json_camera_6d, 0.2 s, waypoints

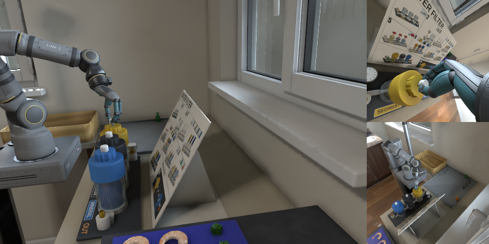R -236 -9 911, -4 99 16, 80 13 -58, 13, tips 13 25 104, 18 51 105, 3 49 105. Base. Camera 449, -5 -95 -29
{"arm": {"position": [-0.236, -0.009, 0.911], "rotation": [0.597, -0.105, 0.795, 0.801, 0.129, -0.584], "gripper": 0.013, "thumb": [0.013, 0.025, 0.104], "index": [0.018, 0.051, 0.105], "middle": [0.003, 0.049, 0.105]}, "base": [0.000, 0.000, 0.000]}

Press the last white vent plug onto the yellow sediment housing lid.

{"arm": {"position": [-0.237, -0.002, 0.914], "rotation": [0.597, -0.106, 0.796, 0.801, 0.129, -0.584], "gripper": 0.000, "thumb": [0.014, 0.036, 0.101], "index": [0.017, 0.043, 0.102], "middle": [0.004, 0.045, 0.104]}, "base": [0.000, 0.000, 0.000]}
